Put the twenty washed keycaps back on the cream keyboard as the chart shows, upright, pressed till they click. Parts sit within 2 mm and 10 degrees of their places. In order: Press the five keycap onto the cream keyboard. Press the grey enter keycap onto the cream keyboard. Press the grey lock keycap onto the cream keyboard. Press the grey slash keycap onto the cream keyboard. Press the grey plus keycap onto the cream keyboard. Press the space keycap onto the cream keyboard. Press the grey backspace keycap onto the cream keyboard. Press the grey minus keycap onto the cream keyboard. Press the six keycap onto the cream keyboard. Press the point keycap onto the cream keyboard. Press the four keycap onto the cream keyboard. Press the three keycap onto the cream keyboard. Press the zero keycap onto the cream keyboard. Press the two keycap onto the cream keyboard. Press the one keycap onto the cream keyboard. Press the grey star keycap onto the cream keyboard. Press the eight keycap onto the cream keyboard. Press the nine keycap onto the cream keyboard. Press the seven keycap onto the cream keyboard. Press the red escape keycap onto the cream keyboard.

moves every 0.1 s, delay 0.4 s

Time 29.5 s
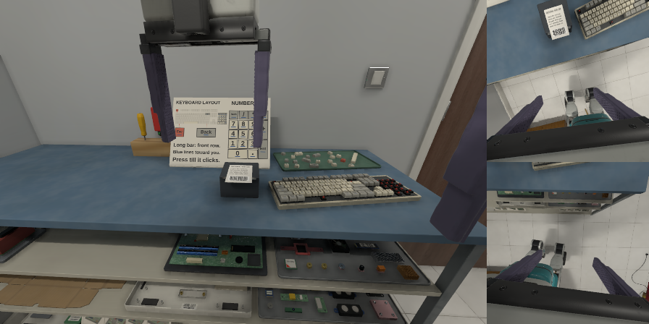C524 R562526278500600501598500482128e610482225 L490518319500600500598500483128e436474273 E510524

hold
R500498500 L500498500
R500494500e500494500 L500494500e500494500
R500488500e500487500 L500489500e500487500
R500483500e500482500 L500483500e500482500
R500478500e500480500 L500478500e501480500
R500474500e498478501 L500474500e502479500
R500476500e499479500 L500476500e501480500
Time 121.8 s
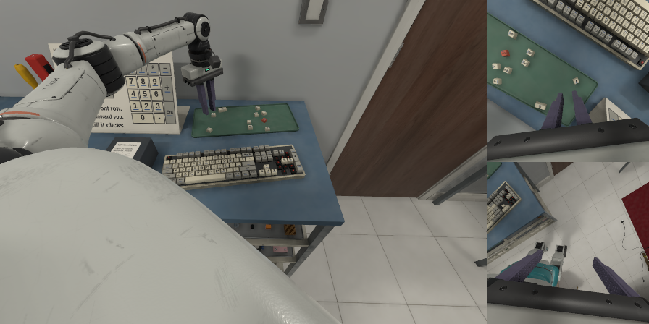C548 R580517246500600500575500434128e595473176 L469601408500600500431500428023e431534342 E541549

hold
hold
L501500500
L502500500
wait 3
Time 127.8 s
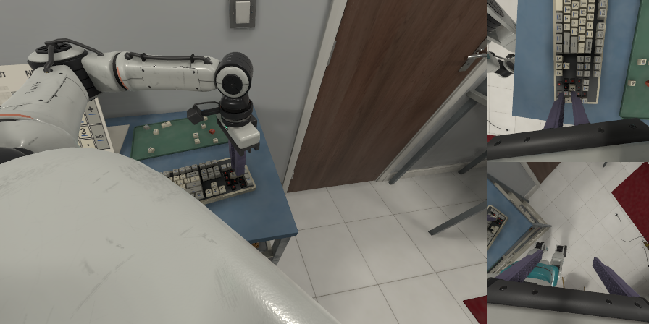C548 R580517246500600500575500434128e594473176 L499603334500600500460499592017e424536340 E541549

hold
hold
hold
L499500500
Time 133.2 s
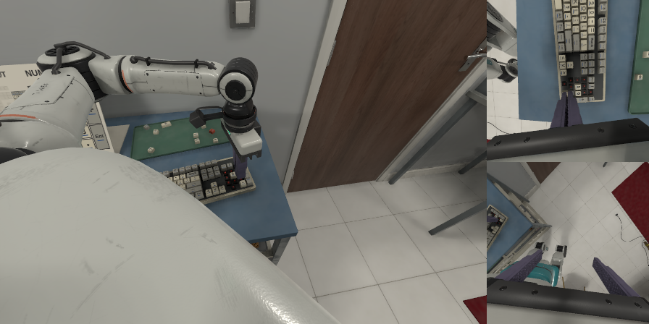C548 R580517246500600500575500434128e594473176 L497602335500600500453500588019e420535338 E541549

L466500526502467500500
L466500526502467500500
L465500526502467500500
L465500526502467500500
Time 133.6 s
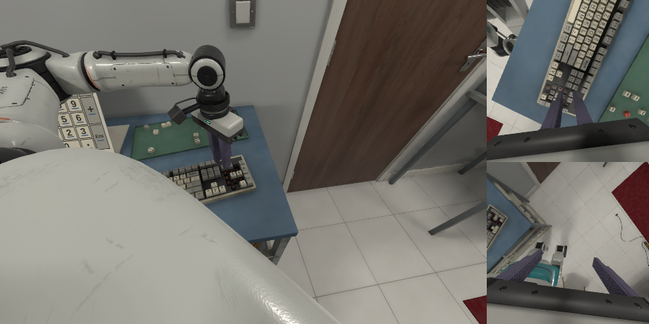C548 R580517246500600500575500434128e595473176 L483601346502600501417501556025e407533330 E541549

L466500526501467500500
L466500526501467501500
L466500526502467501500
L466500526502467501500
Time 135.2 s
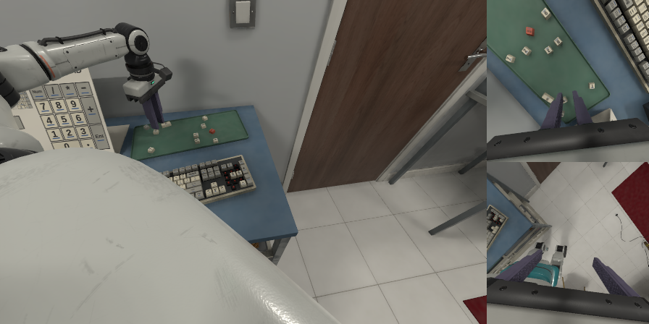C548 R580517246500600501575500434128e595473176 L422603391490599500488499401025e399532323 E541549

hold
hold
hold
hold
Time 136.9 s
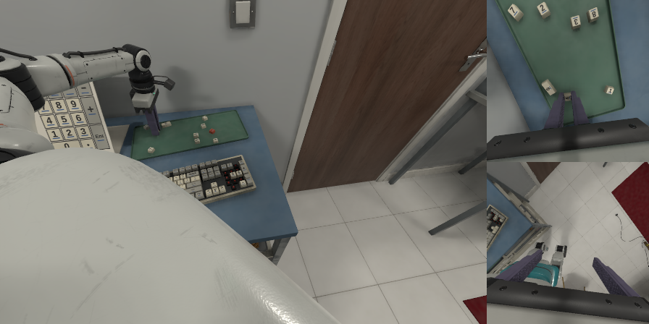C548 R580517246500600500575500434128e595473176 L417616395488599499510500401017e402535326 E541549

L501479499
L506475495500499500500
L513476489500498500500
L524478481500497500500
L535483472499497500500
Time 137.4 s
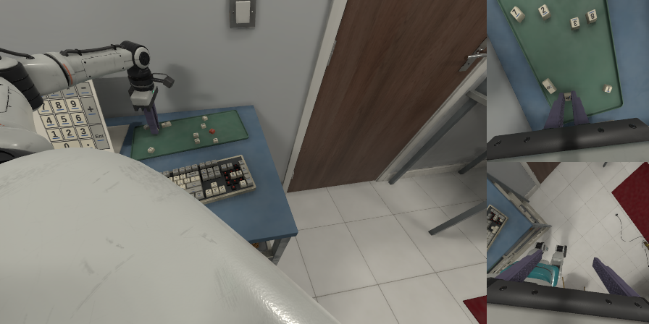C549 R580517246500600500575500434128e595473176 L417611395488599499510501401017e401534325 E541549

L542490467499497500500
L545496464499496499500
L546499463499496499500
L547500462499496499500
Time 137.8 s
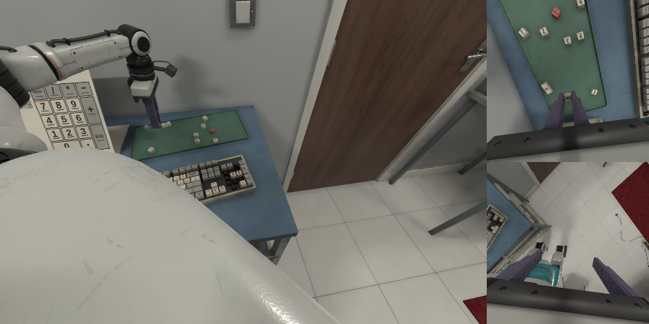C548 R580517246500600500575500434128e595473176 L427602387488599500514501401017e398532322 E541549

L547501462499496500500
L547501462498496500500
L547501463499496499500
L547501463499496499500
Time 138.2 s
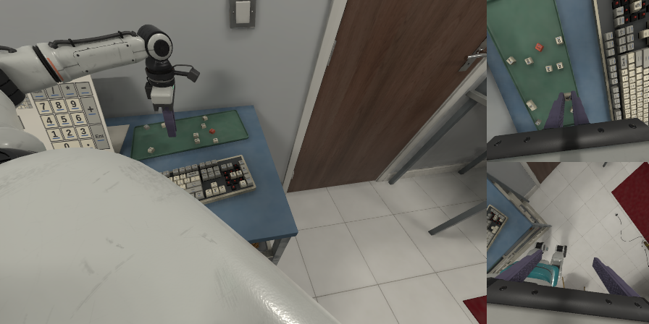C548 R580517246500600500575500434128e595473176 L447600371488599499520502402017e399532323 E541549

L547501463499496499500e525506519
L545501464499496500500
L540503468499496500500
L533506473499497499500
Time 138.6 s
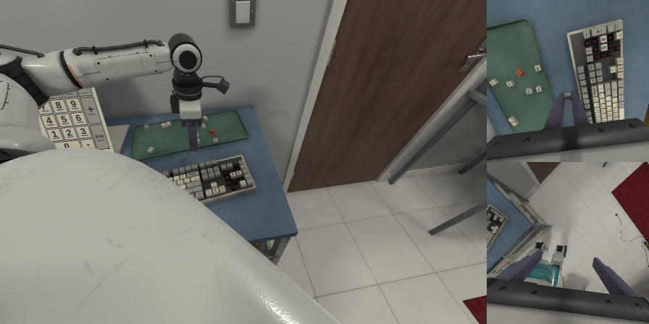C548 R580517246500600500575500434128e595473176 L468601355488599498526501403017e406535329 E541549

L523508481499498499500
L514508488
L506505495500499500500
L502502499
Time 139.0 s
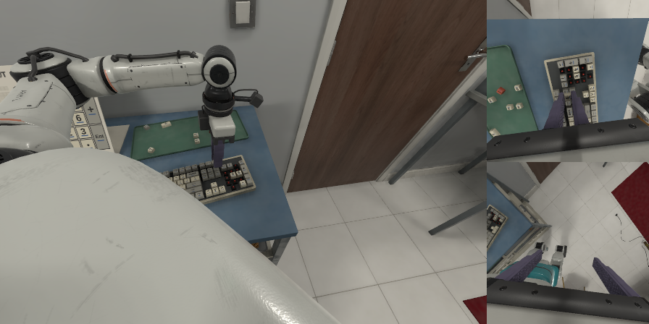C548 R580517246500600500575500434128e594473176 L485602341488599497531501405017e419539337 E541549

hold
hold
L499508500
L499515500499500499500
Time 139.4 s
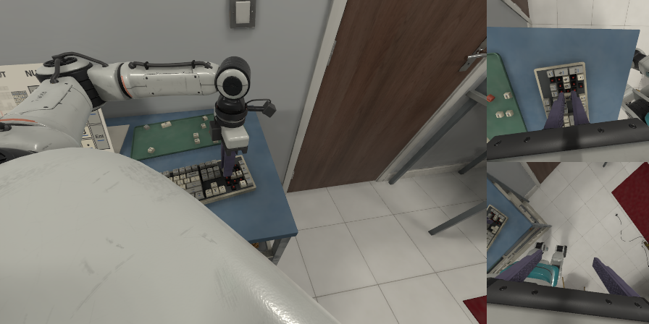C548 R580517246500600500575500434128e595473176 L489604338488599497532501405017e422540338 E541549

L500514500
L500509500
L500505499
L500503500501500500510
L500502501501500500505
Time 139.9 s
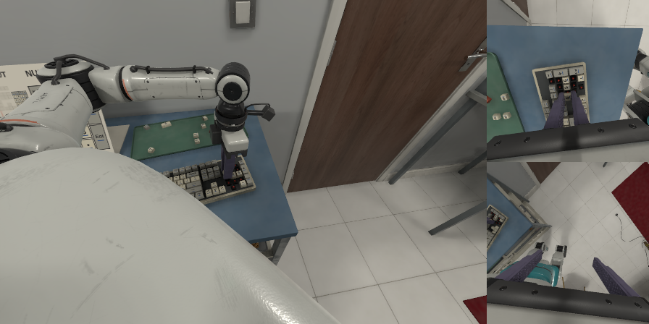C548 R580517246500600500575500434128e595473176 L489608338489599496532499405017e421542338 E541549

hold
hold
hold
hold
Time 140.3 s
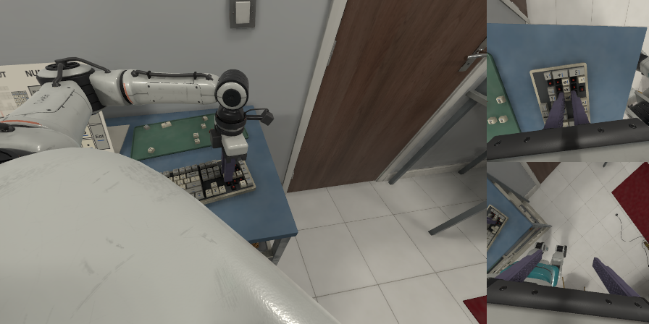C548 R580517246500600500575500434128e595473176 L489610338489599496532500405017e421542338 E541549

L500499499
L500495500
L499491500
L495493499
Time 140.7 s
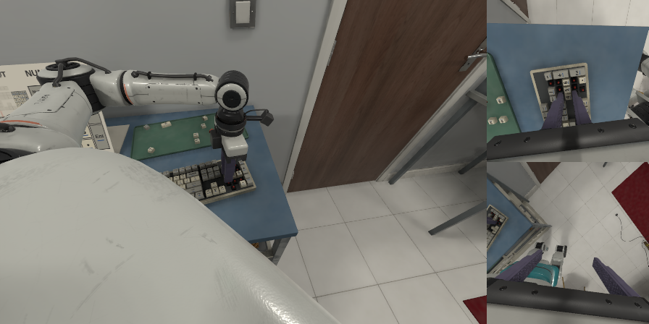C548 R580517246500600500575500434128e595473176 L489611338489599496532500405022e421542338 E541549

L492497498
L494499498
L498500499
hold
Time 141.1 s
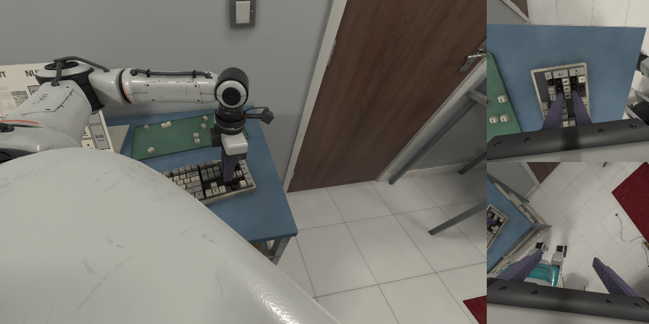C548 R580517246500600500575500434128e595473176 L489608338489599496532500405022e420541337 E541549

L500500500499500500484
L500500500
hold
hold
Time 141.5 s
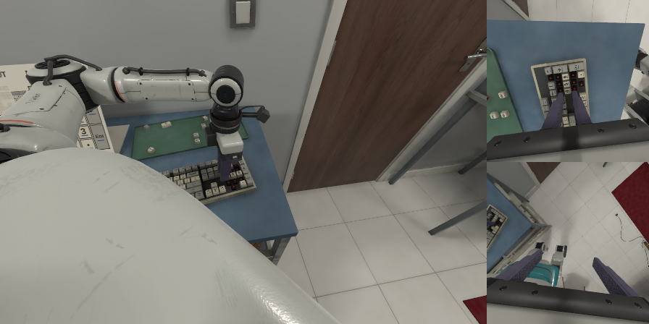C548 R580517246500600500575500434128e595473176 L487608337489599496532500405022e419541337 E541549

L500501500
L500505500
L500509500
L500508500
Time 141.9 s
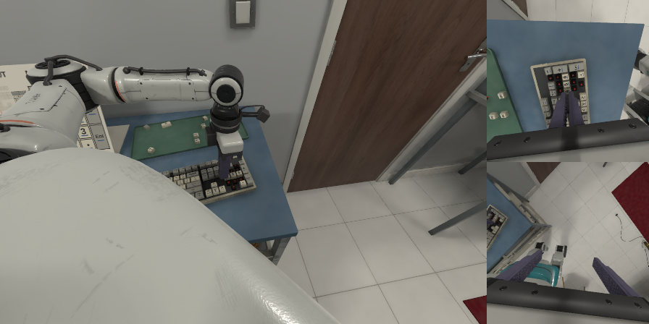C548 R580517246500600500575500434128e595473176 L487608337489599496532499405003e419541337 E541549

hold
L499507500500500501500
hold
hold
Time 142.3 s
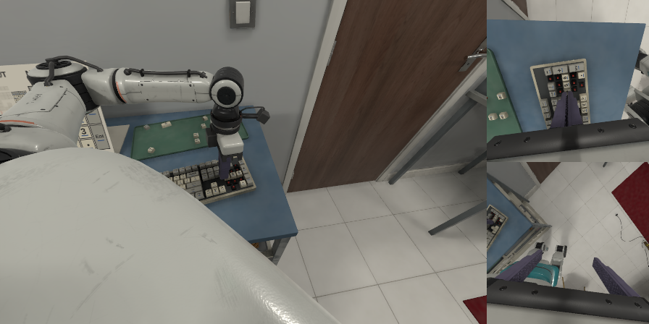C548 R580517246500600501575500434128e595473176 L487609338489599496532500405003e419541337 E541549

L499494500
L499482502500499500523
L495479510500492499500
L488485519500484499500
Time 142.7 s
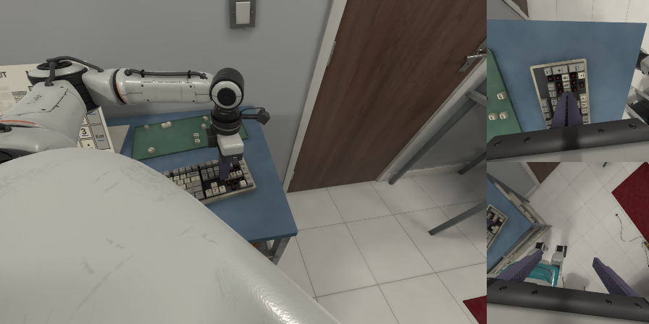C548 R580517246500600501575500434128e595473176 L487609338489599496532500405003e419541337 E541549

L482491531501476498500
L478496540502471498500
L475498544502468498500
L474499547502466498500
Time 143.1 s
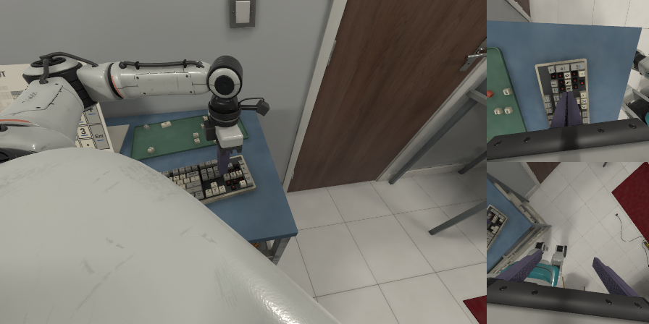C548 R580517246500600500575500434128e594473176 L485603340490599495540500408015e416539336 E541549

L473500548502465499500
L473501548503465499500
L474504547504466499500
L474507545504467500500
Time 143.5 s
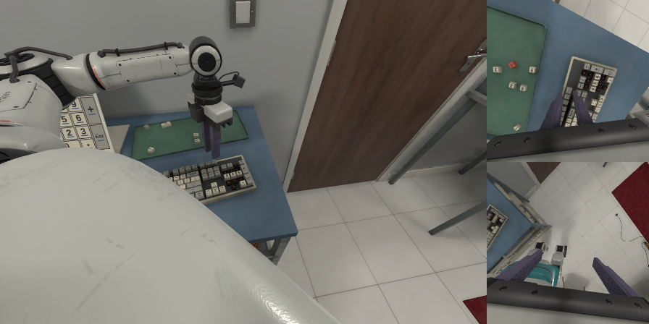C548 R580517246500600500575500434128e595473176 L475601358496600494576499435026e409536331 E541549

L478512539503470500500e503499503
L483516531503475500500
L490516520503482501500
L495515509502488501500
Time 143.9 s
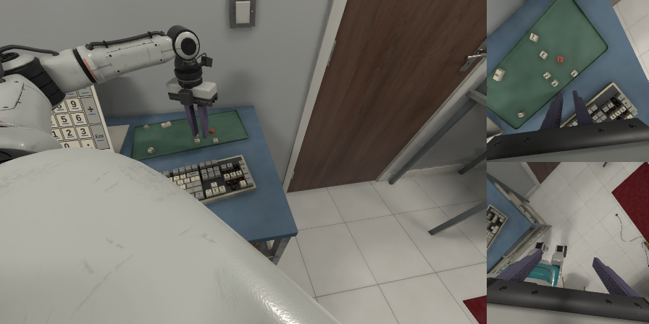C548 R580517246500600501575500434128e595473176 L463602378500600496599499483026e408536330 E541549

L499508504501494500500
hold
hold
L500500500
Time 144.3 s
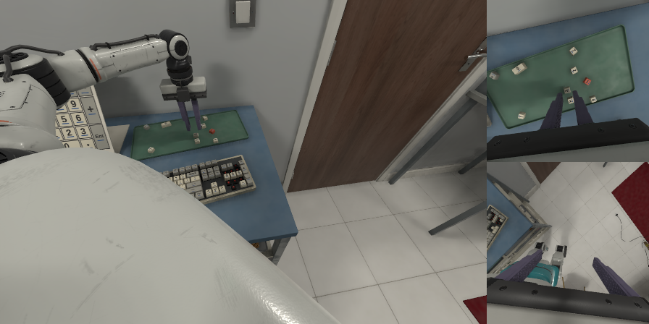C548 R580517246500600500575500434128e595473176 L457608390500600499599500517026e409537332 E541549

L500502500
L500510499500500501500
L500517499
L500516499
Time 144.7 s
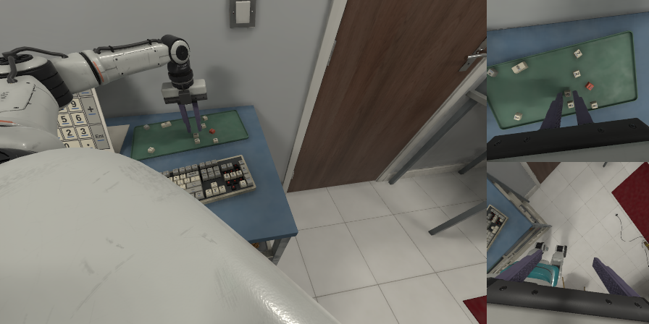C548 R580517246500600500575500434128e594473176 L456609391501600500598499520026e409537332 E541549

L501510500
L501505500
L500503500501500500483
hold
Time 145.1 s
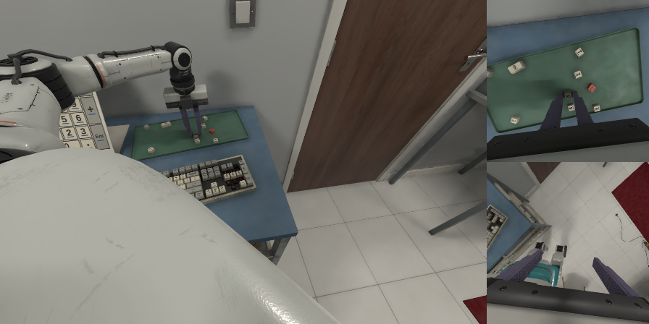C549 R580517246500600500575500434128e594473176 L456615390500600500598500520026e410538332 E541549

hold
L500500500
hold
hold
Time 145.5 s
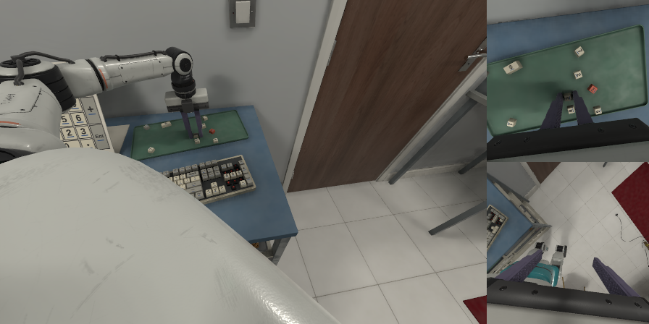C548 R580517246500600500575500434128e594473176 L456616390500600501598500520026e410538332 E541549

L500499500
L500490500
L501479499500501500500
L505474494500508500500
L511474486499516500500
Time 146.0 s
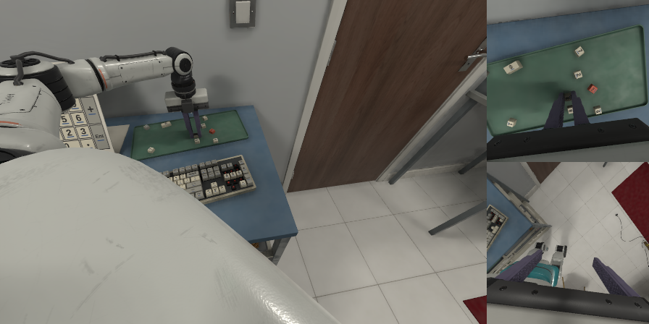C548 R580517246500600500575500434128e595473176 L456616390500600501598500520017e410538332 E541549

L520477475499524500500
L529482464500529500500
L535490456500532500500
L538495453499534500500
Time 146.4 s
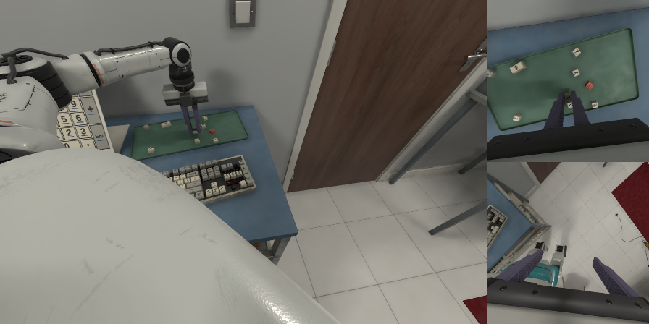C548 R580517246500600500575500434128e595473176 L458608388500600501599500512017e409536331 E541549

L539499451499535500500
L539501451499535500500e513501509
L539501451499535500500
L538501453499534500500
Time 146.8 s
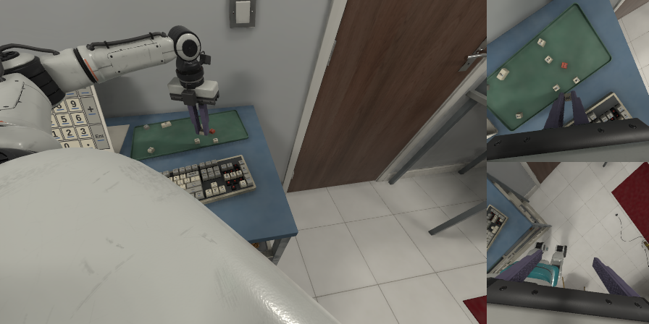C548 R580517246500600500575500434128e595473176 L471601372500600502594501467017e408536331 E541549

L533504458499530500500
L528506465499525500500
L519509476499518500500
L511510486499512500500
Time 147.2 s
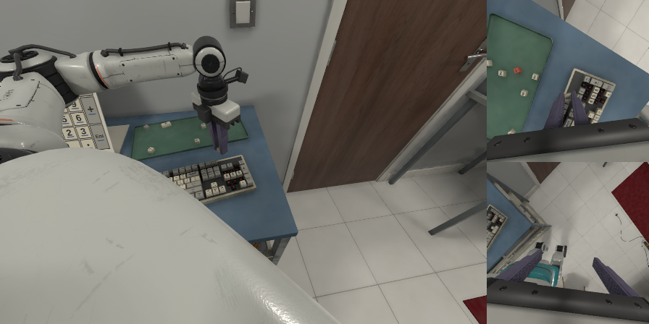C548 R580517246500600500575500434128e595473176 L488601351500600502564501423017e416537336 E541549

L505506493499506499500
L502502498
hold
hold
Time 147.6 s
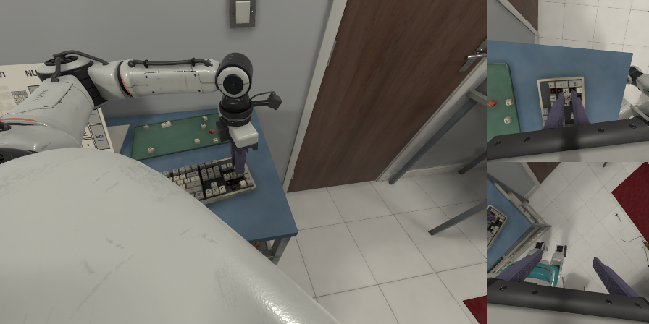C548 R580517246500600500575500434128e594473176 L499604337500600501535501406017e424541339 E541549

L500503501
L501507501500500501500
L501509500
L500508500
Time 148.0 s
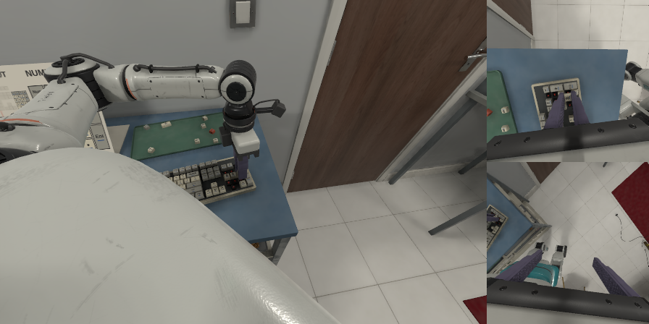C548 R580517246500600500575500434128e595473176 L500605336501600500532500405017e424541339 E541549

L500505500
L500503500500500500510
L500502500500500500505
hold
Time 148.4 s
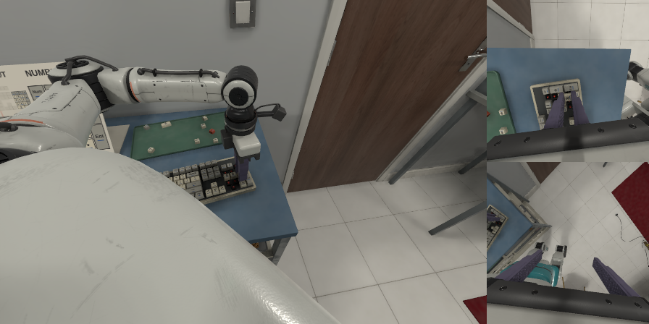C548 R580517246500600500575500434128e594473176 L500608337500600500532500405017e425542339 E541549

hold
hold
hold
hold
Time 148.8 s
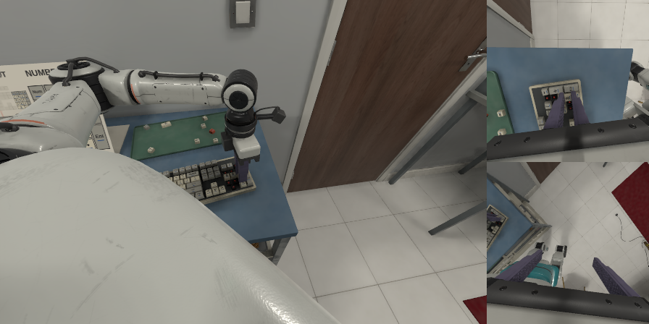C548 R580517246500600500575500434128e595473176 L500609337500600500532500405018e425542339 E541549

L499498500
L499497500500500500484
L499497500
hold
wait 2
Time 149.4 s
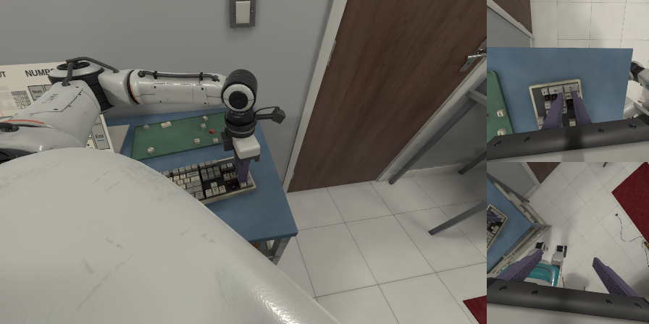C548 R580517246500600500575500434128e595473176 L500609337500600500532500405022e425542339 E541549

hold
L500501500
L500506500
L500510500
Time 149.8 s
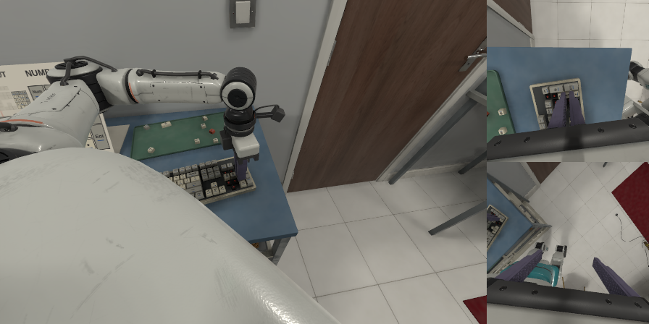C548 R580517246500600500575500434128e595473176 L500608337500600500532500405003e425542339 E541549

L500507500
hold
hold
L500494500
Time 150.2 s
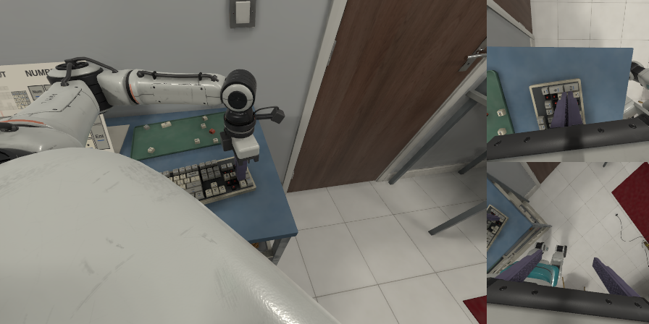C548 R580517246500600501575500434128e595473176 L500609337500600500532500405003e425543339 E541549

L498482502500500500522
L490478510
L479483519500498500500
L469491529500497500500
L461495537500497500500
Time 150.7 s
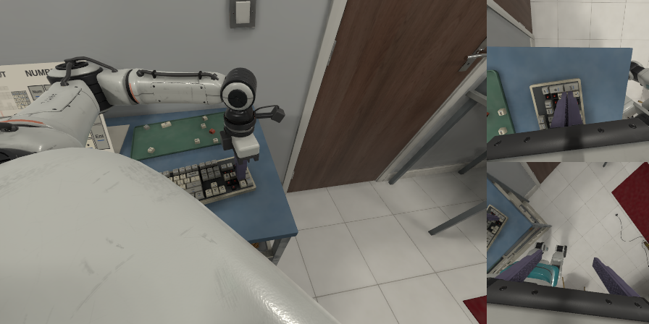C549 R580517246500600500575500434128e594473176 L499606337500600500532500405003e424541339 E541549

L455498542500496500500
L453500543500496500500
L452500544500496501500
L452500545501496501500
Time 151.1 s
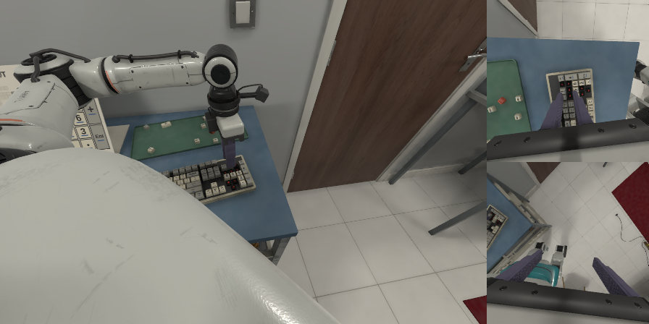C549 R580517246500600500575500434128e595473176 L486601349500600500535500406025e413537334 E541549

L452500544501496500500
L452500544501496500500
L453500545501496501500
L453501545501497501500
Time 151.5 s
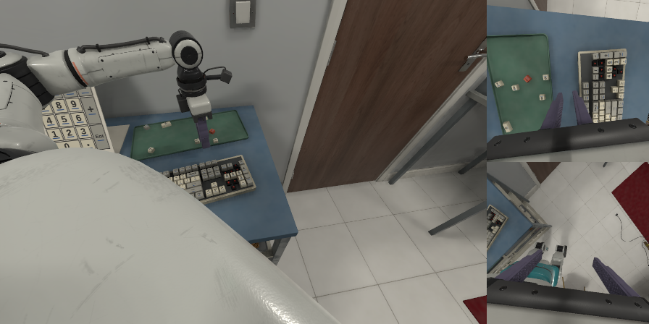C548 R580517246500600500575500434128e595473176 L465601368500600500541500409025e403534327 E541549

L453503545501497501500
L455505543501496501500
L461510537501496501500e515503514
L469516531501497501500
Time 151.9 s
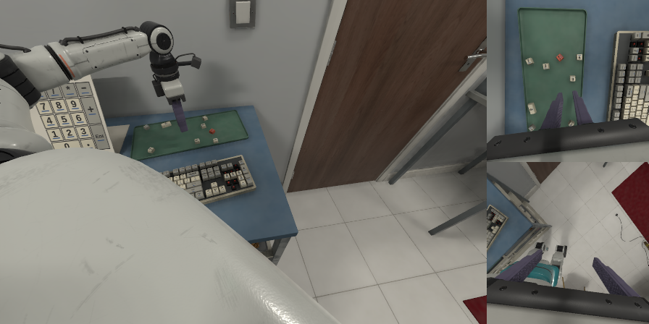C548 R580517246500600501575500434128e595473176 L444601388500600499546499411025e402533326 E541549

L480517521
L490517510501499501500
L497510505
hold
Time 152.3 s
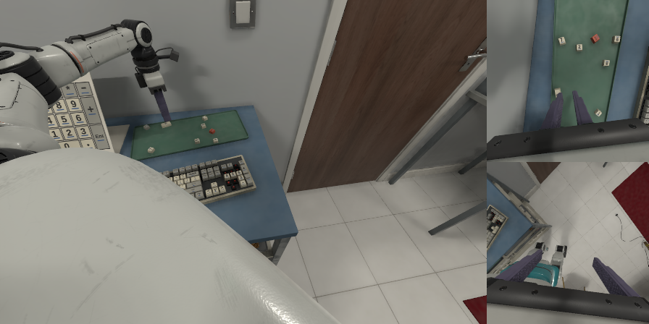C548 R580517246500600501575500434128e595473176 L426605404501600499550499414025e409535331 E541549

hold
hold
L500508500
L501516500
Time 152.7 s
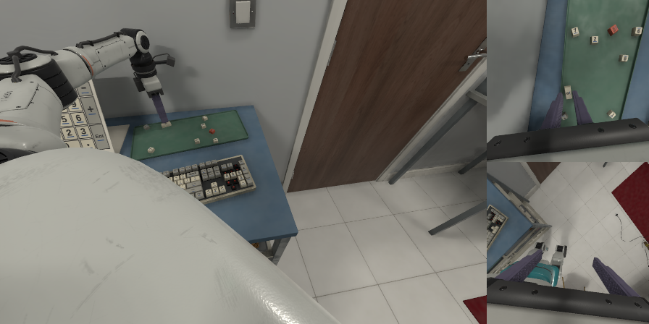C548 R580517246500600500575500434128e595473176 L424609406500600500551500414025e411537333 E541549

L501513500
L501506500
L502502496
L504501493
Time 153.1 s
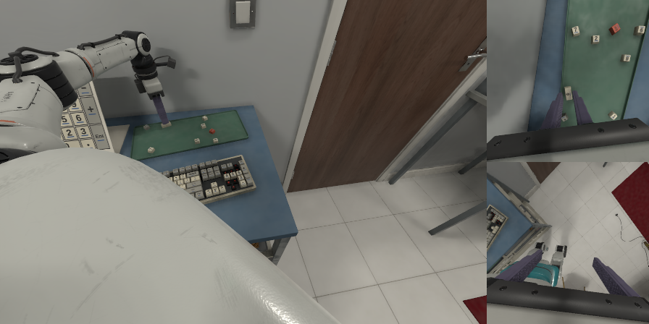C548 R580517246500600500575500434128e595473176 L424613406500600500551500414025e411538333 E541549

L504500492
L505500492
L503499495
hold
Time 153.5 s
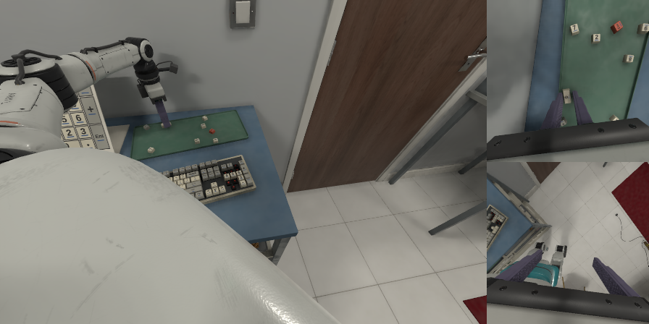C548 R580517246500600500575500434128e595473176 L425615405500600500551500414025e410538332 E541549

L499500501
L498501503
L499503503
L500506501
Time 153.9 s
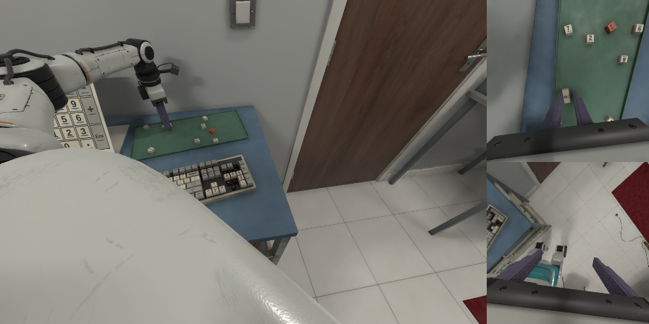C548 R580517246500600500575500434128e595473176 L426614403499600500551500414025e408537330 E541549

L500505500
L500502500
L500501500
L500501500500500500484
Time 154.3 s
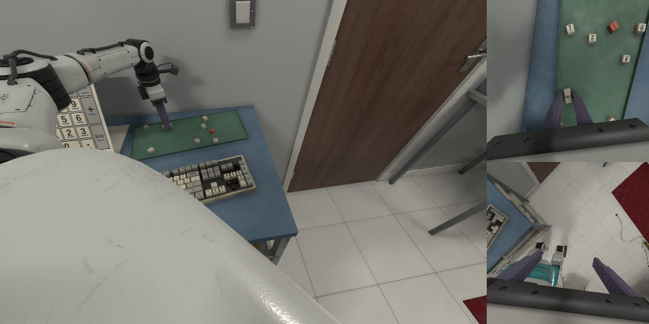C548 R580517246500600500575500434128e594473176 L426616404500600500551500414025e409538331 E541549

L500500500
hold
hold
hold
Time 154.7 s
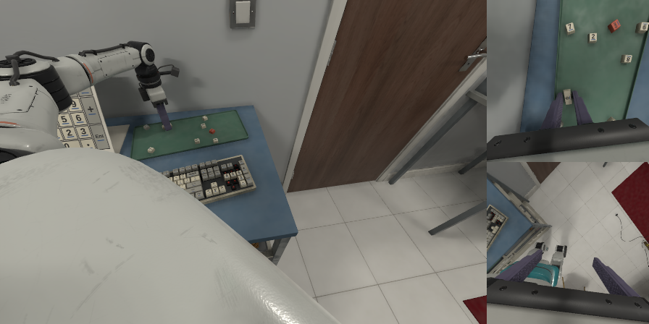C548 R580517246500600500575500434128e595473176 L426616404500600500551500414025e409538331 E541549

hold
hold
hold
L500489500
L501479499
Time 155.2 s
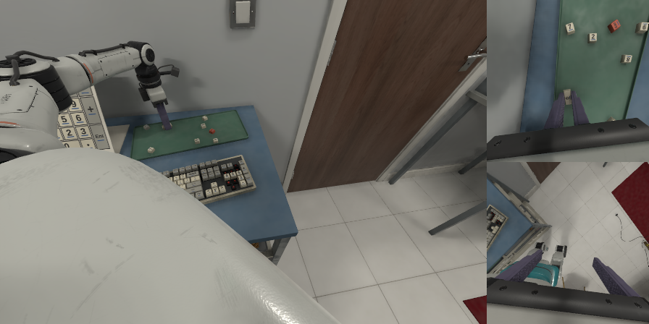C548 R580517246500600500575500434128e595473176 L426616404500600500551500414017e409538331 E541549

L505474493500501500500
L513474486500502500500
L524477474500503500500
L533482464499503500500
L539489457499503500500
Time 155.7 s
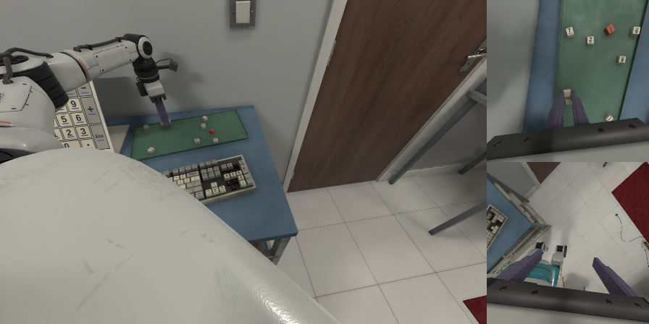C548 R580517246500600500575500434128e595473176 L427609403500600500551501414017e407536330 E541549

L543496453499504499500
L544500451498504499500
L545501451498504499500
L545501452499504499500
